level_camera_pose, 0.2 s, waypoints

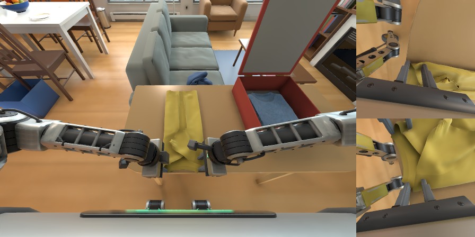R 88 498 146, -25 97 7, 0 -7 100, 29. L -52 498 142, 25 96 7, 0 -7 100, 31. Base. Head 0 54. Camera 514, 0 81 58, 100 0 0
R522624287475597507500493600029 L487625285525596507500493600031 B500500500 E500500

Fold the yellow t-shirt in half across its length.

R522625287475597506500494600023 L487625286525597506500494600024 B499500500
